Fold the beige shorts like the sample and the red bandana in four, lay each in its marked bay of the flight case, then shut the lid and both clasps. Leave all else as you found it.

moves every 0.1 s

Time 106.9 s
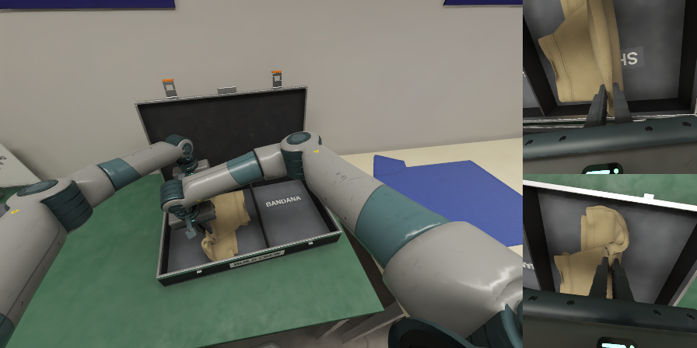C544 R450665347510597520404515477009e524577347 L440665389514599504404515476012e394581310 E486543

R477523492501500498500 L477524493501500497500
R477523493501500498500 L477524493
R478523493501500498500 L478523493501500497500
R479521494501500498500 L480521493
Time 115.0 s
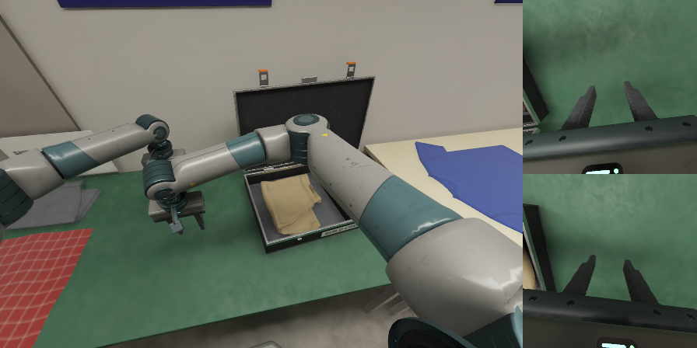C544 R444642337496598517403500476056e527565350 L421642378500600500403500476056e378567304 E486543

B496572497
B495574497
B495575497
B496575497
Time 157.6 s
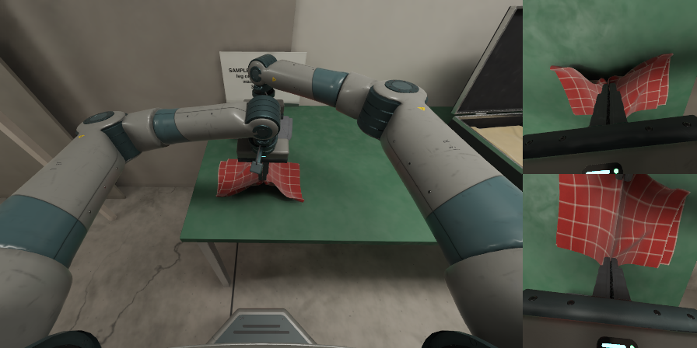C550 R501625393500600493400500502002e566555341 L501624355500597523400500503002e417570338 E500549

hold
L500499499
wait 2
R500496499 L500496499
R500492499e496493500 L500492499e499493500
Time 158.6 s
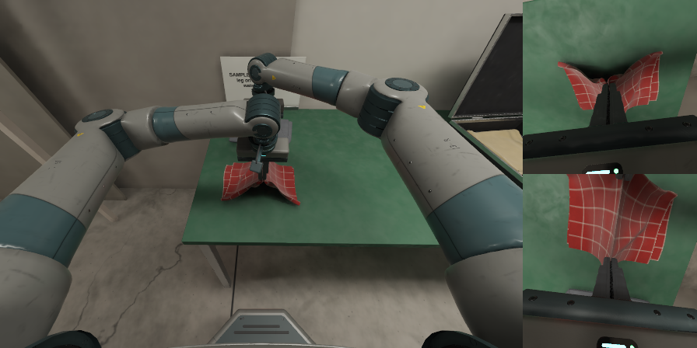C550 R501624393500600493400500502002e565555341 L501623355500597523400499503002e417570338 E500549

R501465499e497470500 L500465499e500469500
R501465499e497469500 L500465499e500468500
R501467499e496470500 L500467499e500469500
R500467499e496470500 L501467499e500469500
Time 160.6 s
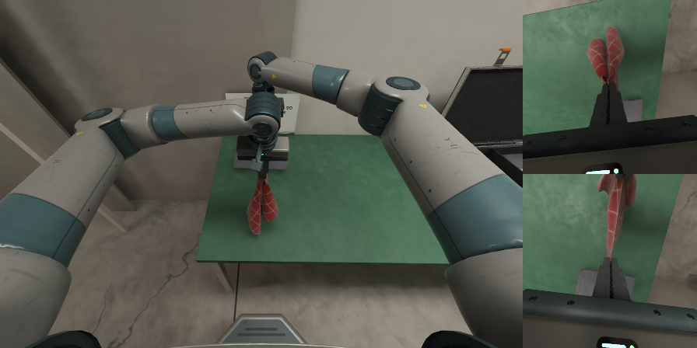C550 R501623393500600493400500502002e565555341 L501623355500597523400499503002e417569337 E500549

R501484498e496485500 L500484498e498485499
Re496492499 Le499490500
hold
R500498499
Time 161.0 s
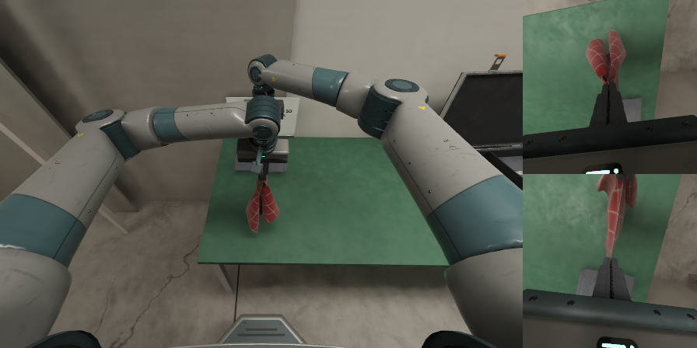C550 R501625393500600493400500502002e566555341 L501624355500597523400499503002e417569337 E500549

hold
hold
hold
hold
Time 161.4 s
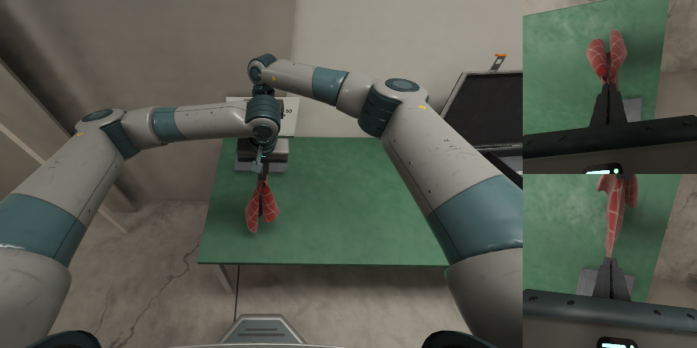C550 R501625393500600493400500502002e566554341 L501624355500597523400499503002e417569337 E500549

hold
hold
hold
hold
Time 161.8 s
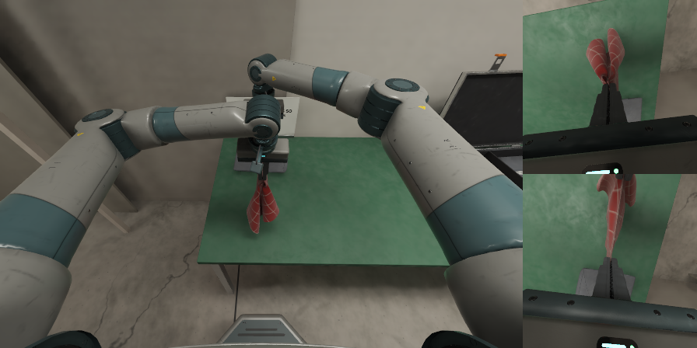C550 R501625393500600493400500502002e566554341 L501624355500597523400499503002e417569337 E500549

hold
hold
hold
hold
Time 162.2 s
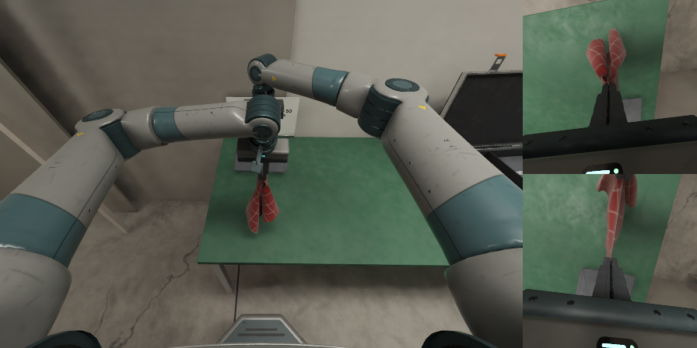C550 R501625393500600493400500502002e566554341 L501624355500597523400499503002e417569337 E500549

hold
hold
hold
hold
R499499498 L499499498 B500499500
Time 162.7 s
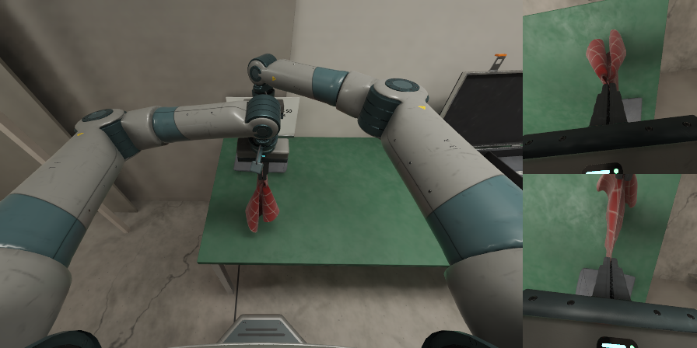C550 R501625393500600493400500502002e566554341 L501624355500597523400499503002e417569337 E500549

R498499498 L497499498 B501498500
R496499497 L496499497 B502496500
R494499496 L494499496 B502495499
R492499496 L492499496 B503493499
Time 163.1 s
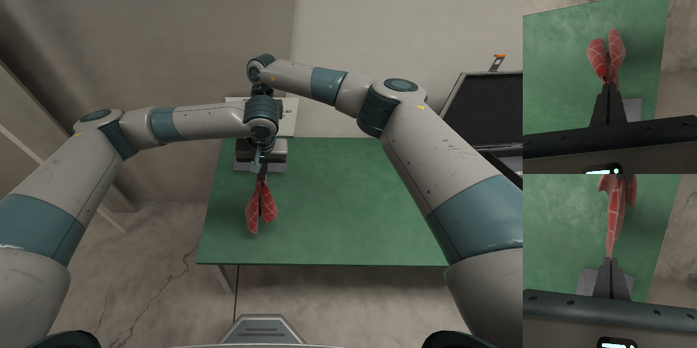C550 R501624392500600493400500502002e565554341 L500624354500597523400500503002e416569337 E500549

R490499494 L490499494 B504492499
R488498493 L488499494 B504491500
R486499493 L486499493 B504490500
R484499492 L484499492 B505489499
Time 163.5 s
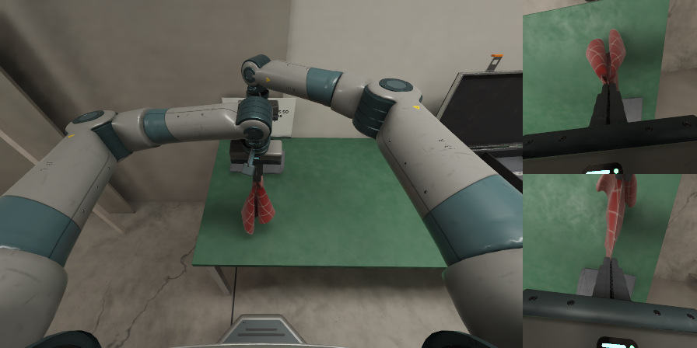C550 R496625391500600493400500502002e562554341 L496624353500597523400500503002e412569336 E500549

R483499492 L483499491 B505488499
R482499492 L482499491499499500500 B506487499
R481499491 L481499491 B506486499
R480498491 L480499491 B506485499
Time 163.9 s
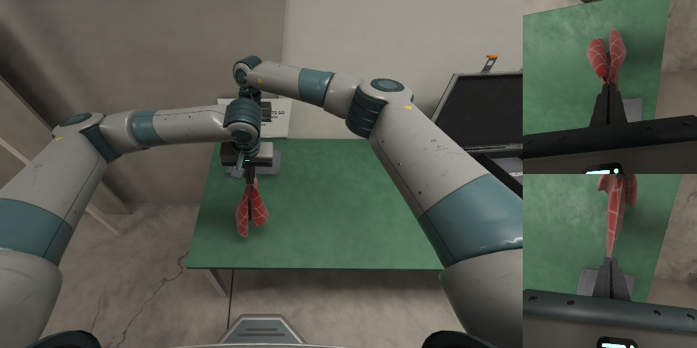C550 R491624389500600493400500502002e558555341 L490624351500597522400500502002e406570334 E500549

R479499490500499500500 L479500490 B506484499
R478498489 L479499489 B507484499
R478499489 L478499489 B507485498
R477499490 L478499490 B507485498
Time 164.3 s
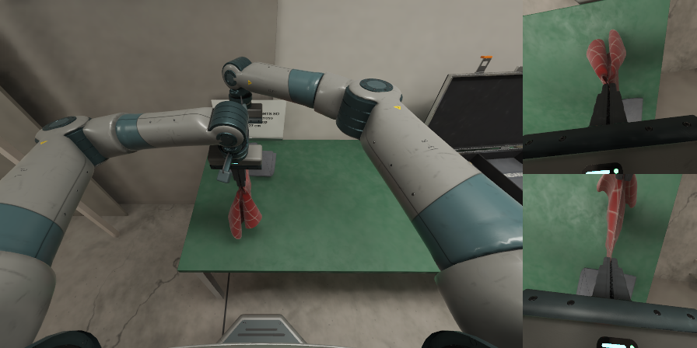C550 R484624386500600493400501501002e554554341 L484624348500598522400500502002e400570332 E500549

R477499490 L477499490 B507484499
R477499489 L478499490 B507484499
R479499489 L479499490 B506485499
R480499490 L480499489 B506485499
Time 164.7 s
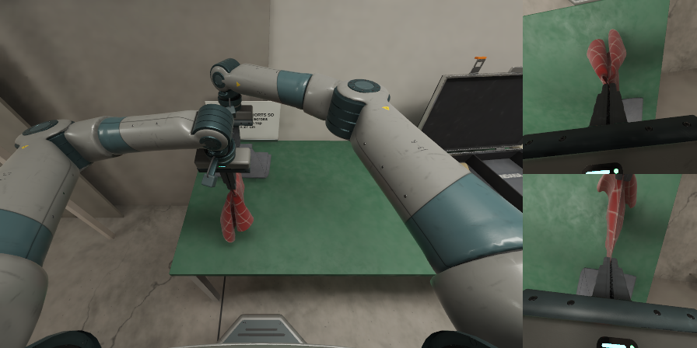C550 R477624383501600493400501501002e548555340 L477624345500598522400500502002e393570329 E500549

R480499490500499501500 L481499490500499500500 B506486499
R481499491 L482499490 B506487499
R482499491 L483499492 B505488499
R483499492 L483499492 B505488499
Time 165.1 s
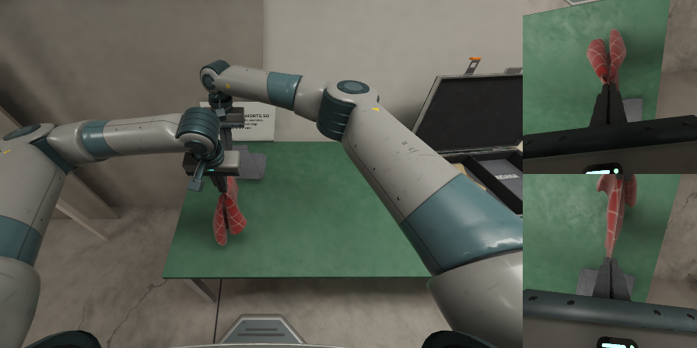C550 R470625380500600493400500500002e542555339 L470624343500598522400500501002e386570325 E500549

R486498492 L485499492 B505489499
R488498493 L487499492 B504491499
R490499494 L489499493 B503492499
R490499494 L491498494 B503493500
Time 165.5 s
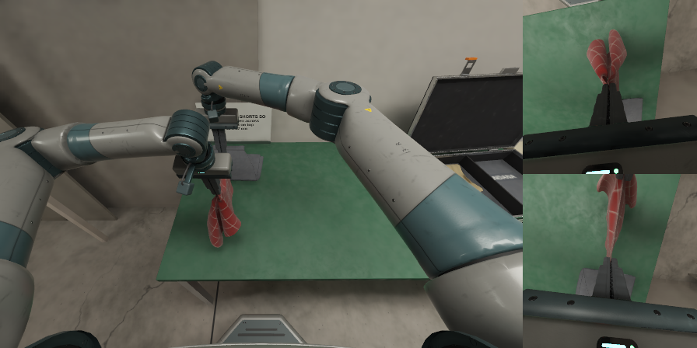C550 R465624379500600493400500501002e538555339 L465624341500598522400500501002e381570322 E500549

R492499495 L493498495 B502495500
R494499496 L495499496 B502497500
B501498500
hold
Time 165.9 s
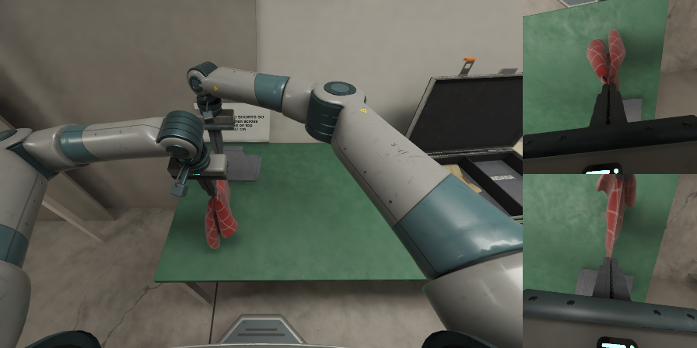C550 R463625378500600493400500500002e536555338 L463624340500598522400500501002e379570321 E500549

hold
hold
hold
hold
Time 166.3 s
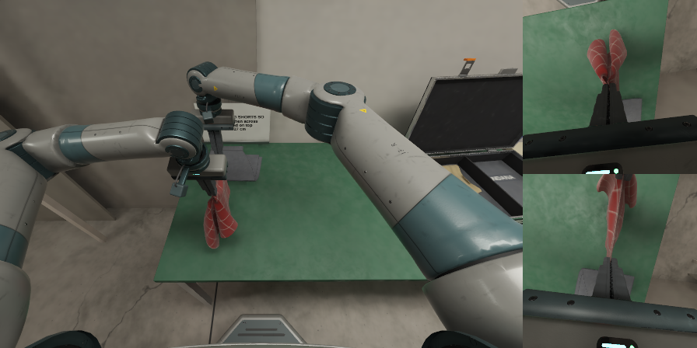C550 R463624378500600493400500500002e536555338 L463624340500598522400500501002e379570321 E500549

hold
hold
hold
hold
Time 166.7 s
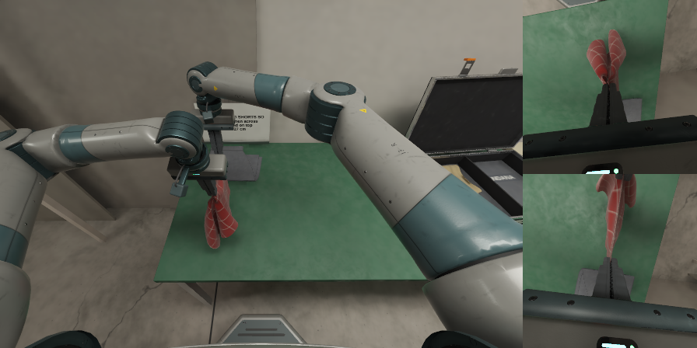C550 R463625378500600493400500500002e536555338 L463624340500598522400500501002e379570321 E500549

hold
hold
hold
hold
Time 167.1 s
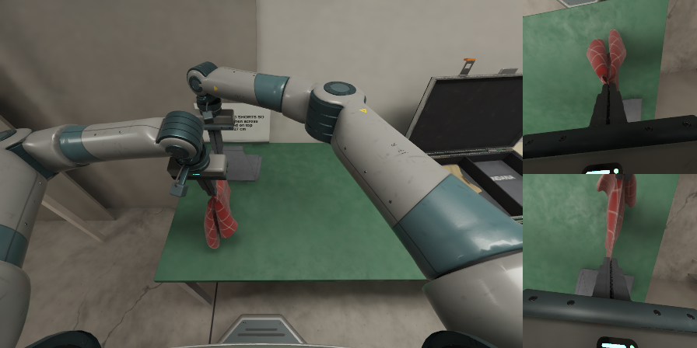C550 R463625378500600493400500500002e536555338 L463624340500598522400500501002e379570321 E500549

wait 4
R502501498 L502501499
R503503498 L503503499
R506507498500500501500 L505507499
R508511499500500502500 L508511499
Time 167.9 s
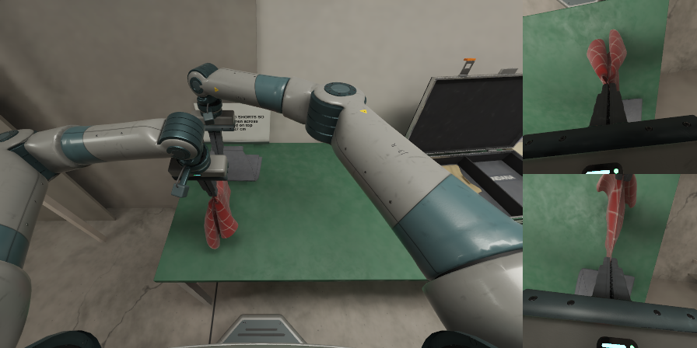C550 R463626378500600493400500500002e537555339 L463625340500598522400500501002e380571321 E500549

R512516499500500503500 L511517499500500501500
R515521499500500504500 L514521499
R519526499500500505500 L518526499501500502500
R522530499500500506500 L521529499
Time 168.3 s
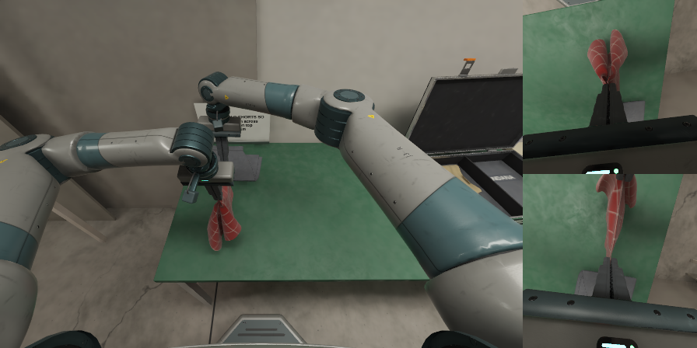C550 R467632378496600493400496500002e544560340 L467631340499598522400499501002e384575322 E500549

R525532498500500507500 L525532498501500502500
R528532498500500508500 L528532498501500502500
R531532498500500508500 L531532498500500503500
R533531498500500509500 L533531499500500503500
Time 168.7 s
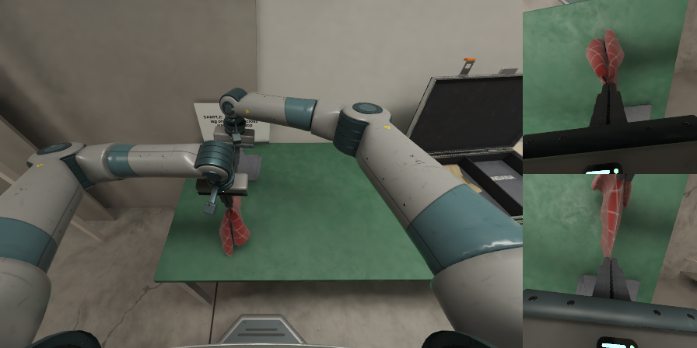C550 R475642378488599493401488500002e557568340 L475642340497597522400497501002e393583325 E500549

R534530498500500509500 L534530499500500503500
R534530498500500509500 L534530499501500503500e539519509
R534530498500500509500 L534530498501500503500e539518508
R534531499500500508500 L534531498e538518506
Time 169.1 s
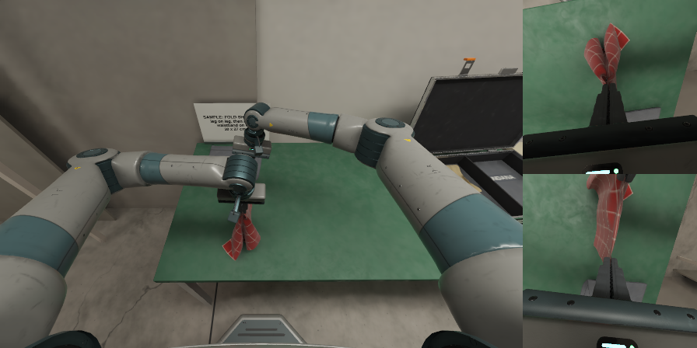C550 R485652377479597493402479500002e572576337 L485652340493597522400493501002e405589328 E500549

R534532499500500507500 L533531498500500502500
R533531499500500507500 L533531499500500502500
R533531499500500507500 L533532498500500503500
R533532499500501507500 L533532498
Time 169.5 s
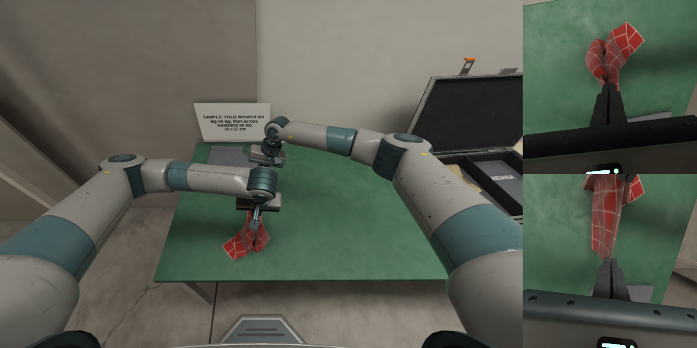C550 R495663377471595493404471500002e583583333 L495662340490597522401490500002e417595330 E500549

R534532499501501506500 L533532498501500502500
R533532498501500506500 L533532498501500502500
R533532498501500506500 L533531499501500502500
R533532499500500507500 L532532499501500503500
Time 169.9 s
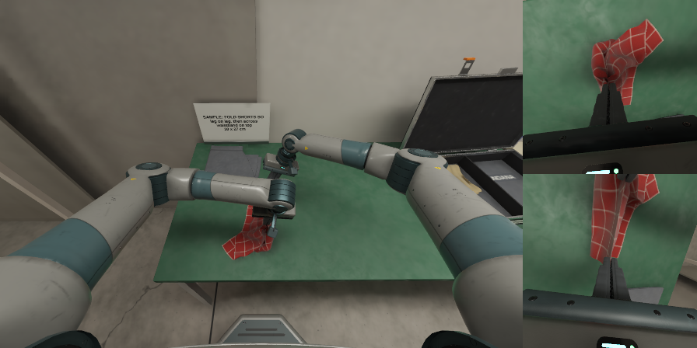C550 R504672377465594493406465500002e593590328 L504671340488597522401487500002e430602329 E500549

R533532499500500507500 L532531499e540513495
R532531499500500507500 L532531499500501503500
R532530499501500506500 L532530499
R531530499501500506500 L531529499500500502500
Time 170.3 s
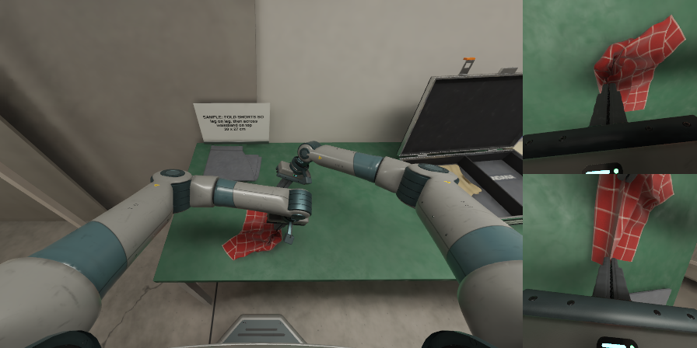C550 R515682377458591493409458500002e600597322 L515682340485596522401484500002e442606327 E500549

R530529499501500506500 L530527498501500502500
R528527498500501506500 L528525498501500502500
R525523499500501505500 L525522499
R521519499500500505500 L521519499500500502500
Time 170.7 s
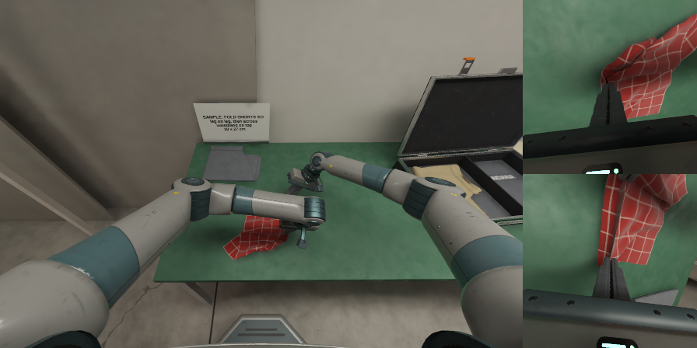C550 R525692377451587493413451501002e604603316 L525691340482596523402481500002e454610323 E500549

R517515499500500504500 L517515499
R514512499501500503500 L512511499
R509508499 L509507499500500501500
R506506498500500502500 L505504499
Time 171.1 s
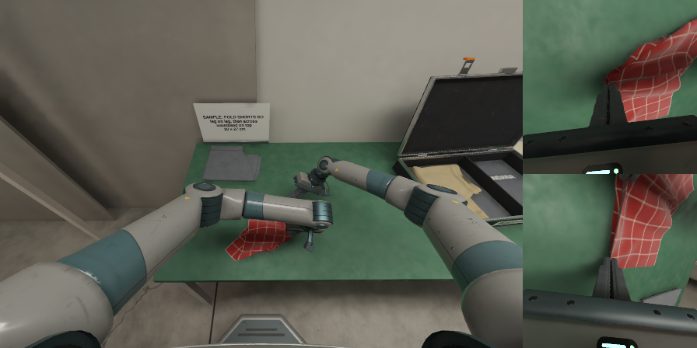C550 R530697377448585494415448500002e605606314 L530696340480595522402479500002e460612320 E500549

R502502499500500501500 L503502499
hold
L500500499
hold
hold
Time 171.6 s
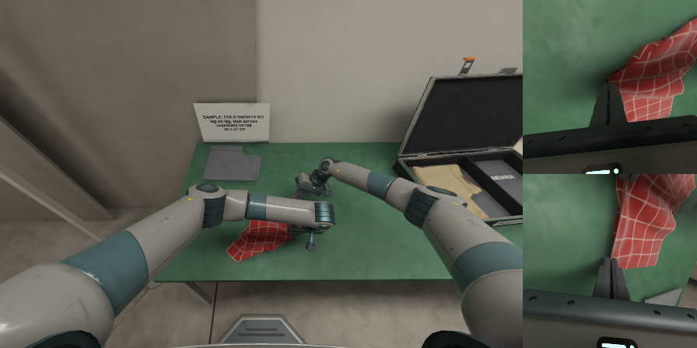C550 R531698377447585493415447500002e605607313 L531697340480595522402479500002e462612320 E500549

hold
R500499499500500500518 L499499499500500500518
hold
hold
hold
